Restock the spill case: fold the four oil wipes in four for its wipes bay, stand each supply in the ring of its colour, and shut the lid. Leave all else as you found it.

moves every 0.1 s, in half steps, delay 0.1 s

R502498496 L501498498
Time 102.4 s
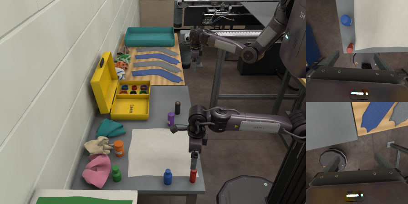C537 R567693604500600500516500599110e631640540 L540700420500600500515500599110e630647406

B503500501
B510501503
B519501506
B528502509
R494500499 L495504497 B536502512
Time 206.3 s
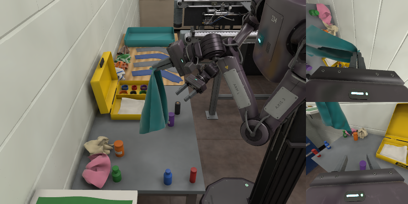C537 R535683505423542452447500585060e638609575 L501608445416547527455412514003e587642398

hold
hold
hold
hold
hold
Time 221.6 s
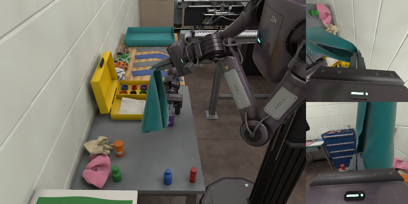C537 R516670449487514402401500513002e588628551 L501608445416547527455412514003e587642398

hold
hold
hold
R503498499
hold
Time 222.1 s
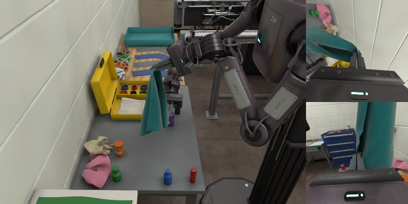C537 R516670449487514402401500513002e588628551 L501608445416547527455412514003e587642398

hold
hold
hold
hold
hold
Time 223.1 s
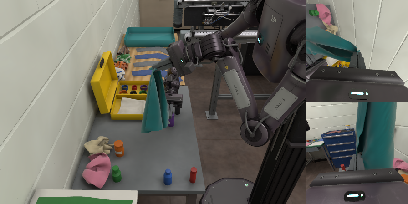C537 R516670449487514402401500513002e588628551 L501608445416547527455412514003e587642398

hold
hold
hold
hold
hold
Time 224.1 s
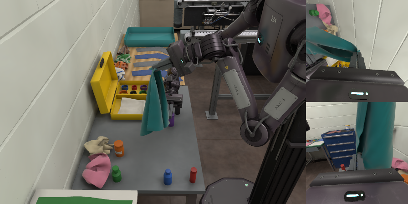C537 R516670449487514402401500513002e588628551 L501608445416547527455412514003e587642398

R506498505505500503500 L507498495
R508496515513502505500 L510502489499498497500
R511494523518504505500 L514504485498496495500e452470419
R512494529521506506500 L514506478499496493500e457464413
R512494529523508507500 L516508477500496491500e474470433
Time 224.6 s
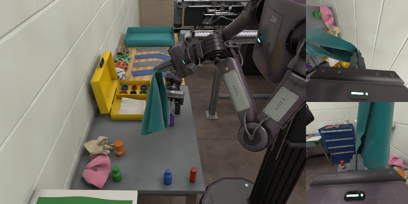C537 R517670454484524404401496515002e590626555 L502610442416549525453413514003e581639388

R511492531523506507500 L519510480499496493500e484476447
R513490531523506507500 L517510484499496493500e494482459
R511490531523506507500 L517510484499496493500e499486468
R510490528523506507500 L517510484499496493500e503488472
R510490528523506507500 L517514484499496493500e507492477
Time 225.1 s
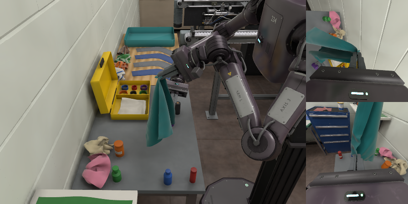C537 R520668462476543413403485519002e596620564 L506613437419555521446417513003e577631371

R510488528523506507500 L515516483499496493500e510496480
R511486526523506507500 L517516484499496493500e511498483
R510486525523506507500 L517516484499496493500e514498482
R510486525523508507500 L518518487499496493500e513498484
R510484525523508507500 L518518487499494493500e514498485
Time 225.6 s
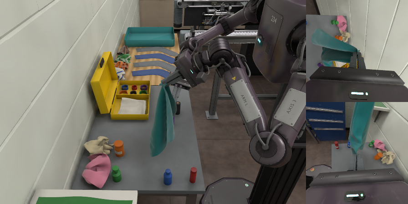C537 R522665470467559426406474521002e600614571 L510618433422561517440421511003e580629363

R510484525523506507500 L518518487499494493500
R509484522523506507500 L517520489499496493500
R509484522523506507500 L516520490499496493500
R507482522523506507500 L518520491498496495500
R507482522523506507500 L519522489498496495500
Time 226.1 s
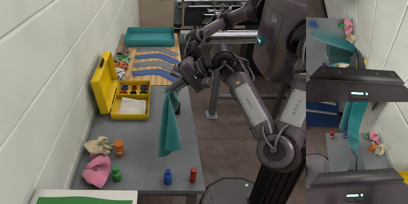C537 R524660477459571444409463519002e601608575 L514624430426566513435425509003e583627358

R510482521523506507500 L519522489499496493500
R511482519523508507500 L518522491499496493500
R509482518524508506500 L519524494499496493500
R507480517524506506500 L519524494499496493500
R508480515525506508500 L518524496499496493500
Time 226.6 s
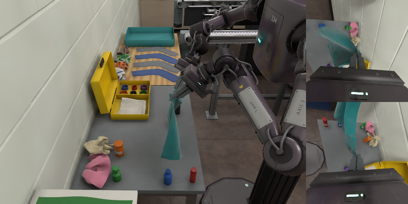C537 R526655483451579463413453516002e597606575 L518631427430571509430429508003e585625354

R508480515525506508500 L520526497499496493500
R509478513524506506500 L520526497499496493500
R509478513522506505500e439494471 L519524498499496493500
R506482510520506506500e436476476 L516520499498496495500
R504486506515504506500e438458480 L513514500498496495500
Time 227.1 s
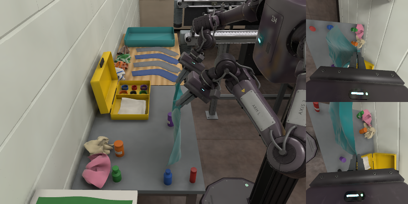C537 R528650487444581484417445510002e586607569 L522638427434575506425434505003e586623351

R506488501512502504500e436432485 L511512501
R506488505512504504500e431404485 L513514502499498497500
R504486509513504502500e434388475 L513514500500498496500
R505486507513504502500e437382465 L512512499500498496500
R505486507514504503500e445396454 L513514500
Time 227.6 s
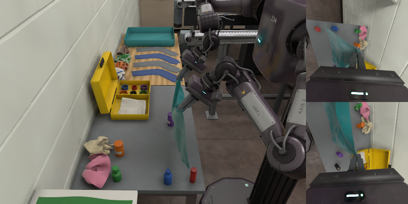C537 R528647488441580494420441506002e569586565 L524642427437578504423437504003e586621350

R505488507512504504500e460418455 L511510501499498497500e497498501
R504492506508502502500e474444467 L508506502
Re490474484 L506504501
hold
hold
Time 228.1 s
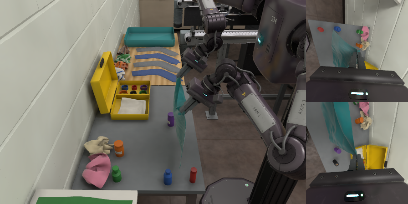C537 R528645490439579503421439503002e559567556 L526644426439579503421439503003e586621349

hold
L504498502
hold
hold
hold
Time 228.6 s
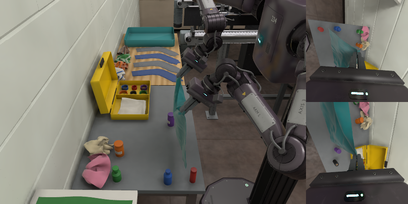C537 R528645490439579502421439503002e559567556 L526644427439579503421439503003e586621349

hold
hold
hold
hold
hold
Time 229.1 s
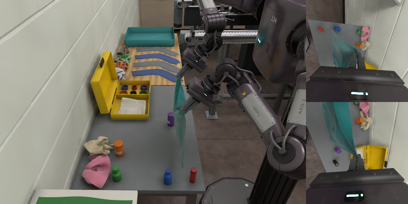C537 R528645490439579502421439503002e559567556 L526644427439579503421439503003e586621349

hold
hold
hold
hold
hold
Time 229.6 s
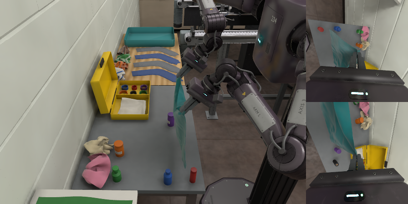C537 R528645490439579502421439503002e560567556 L526644427439579503421439503003e586621349

hold
hold
hold
R507498504500502500500e499490497 L506500501
R510500507e504482502 L508502502501500498500
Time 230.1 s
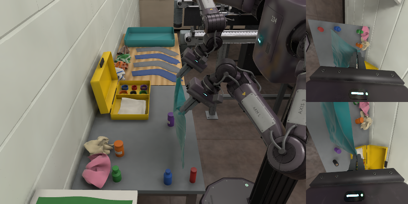C537 R529645490439579502421439503002e560567556 L526644427439579503421439503003e586621349

R513500509499500497500e509484509 L512502504500500496500
R515502510500500496500e512486513 L516504504
R516502513500500496500e512488513 L516506504500500496500
R515502514500500496500e513488514 L514506503500500496500
R514502512500500496500e513486514 L513504505500500496500
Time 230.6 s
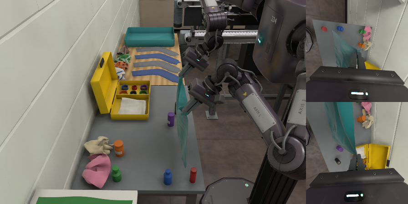C537 R532645493441581503419441503002e561562558 L529646427442581503419442503003e586621349

R513500509500500496500e511488510 L512502504500500496500
R510500507e509488509 L510502503
R507500504e504488502 L509502500499498497500
Re502492501
R504498500
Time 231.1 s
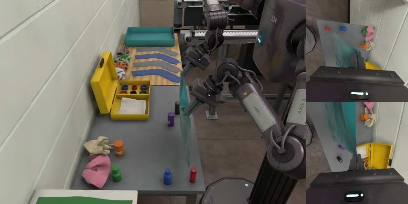C537 R534646495443582502418443503002e564559560 L531647428444583502417444503003e586621350

hold
hold
hold
hold
L504500502
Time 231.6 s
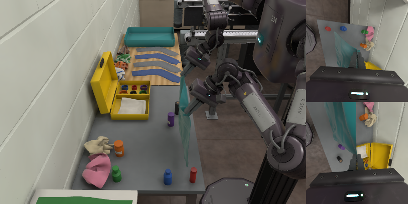C537 R534646495444582503418443503002e564558559 L531647428444583502417444503003e585621350

L504500505
hold
hold
hold
hold
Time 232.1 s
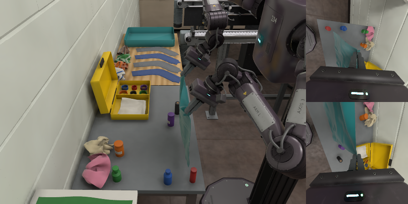C537 R534646495444582503418443503002e564558559 L531647428444583502417444503003e585621350

hold
hold
hold
hold
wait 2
Le509510505
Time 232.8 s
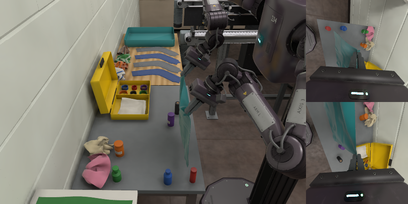C537 R534646495444582503418443503002e564558559 L531647428444583502417444503003e585621350

Le524520506
L504498500e535526507
Le538526508
Le537526510
Le537526512
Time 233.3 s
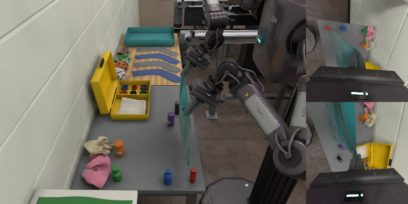C537 R534646495443582503418443503002e564558559 L531647428444583502417444503003e592625351

R504498500499500497500e503492499 L504506500
R507494499e504482500 L509514500501502498500
R513492497498500495500e505480496 L512522499500502496500
R515496497499500493500e504480497 L516528499498500495500
R518506496499500493500 L517532497498500495500
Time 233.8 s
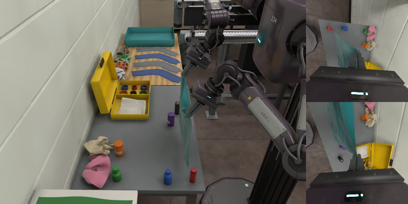C537 R535645495445583502417445504002e564555559 L532649428445584503416445504003e598629352

R518518496499500493500 L518536496501500494500
R516528495501500494500 L518536496501500494500
R513536496501500494500 L515534497498500495500
R511536497498500495500 L511530497498500495500
R507530499498500495500 L507526499501500494500
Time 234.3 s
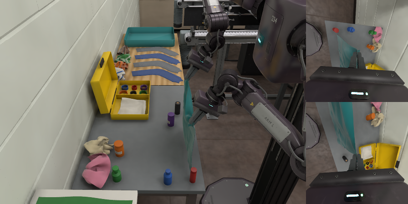C537 R539651494451587502413451504002e562557557 L536660427450587502413450504003e604630352

R496520500500500496500 L497520501500500496500
R482514500500500496500e503520508 L484516501499500497500
R470514501500500496500e505520512 L469512500499500497500
R465514502e506510510 L463512501500500496500
R468514501499500497500 L467514503500500496500
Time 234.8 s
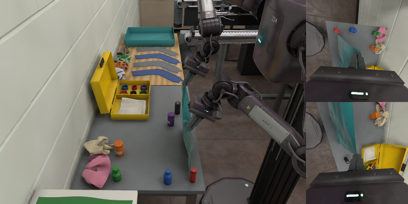C537 R535657494456590502411455504002e562562559 L533666427455589502411454504003e610637361

R472516502498500495500 L472516502500500496500
R475518501499500493500 L478518500498500495500
R478520500499500493500 L479520501499498493500
R480522499501500494500 L478522500501498494500
R480524499501500494500 L479524501501500494500
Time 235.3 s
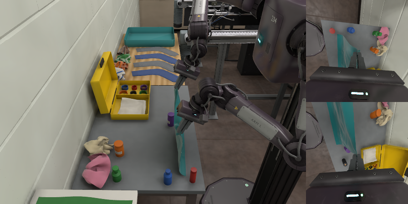C537 R527663494460592501408460505002e562565559 L524671427460592502409460504003e611643374

R479526501499500493500 L481526502499500493500
R479524501499500493500 L479524501499500493500
R479522501499500493500 L478522500499500493500
R479522501499500493500 L478522500499500493500
R479522498499500493500 L478522500501500494500
